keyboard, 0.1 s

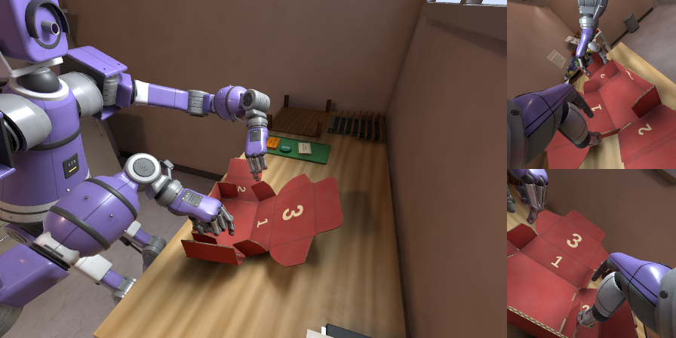R -103 457 374, 18 98 -3, 96 -19 -19, 46, tips 15 4 124, 15 87 125, 6 43 74, -10 40 66. L 5 437 582, 17 98 -12, 15 10 98, 19, tips 15 -23 124, 15 -71 125, 7 -44 74, -10 -40 66. Base. Camera 1372, -1 59 81, 100 2 0

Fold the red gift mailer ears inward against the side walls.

R> z4 L> d5 e1 l2 z2
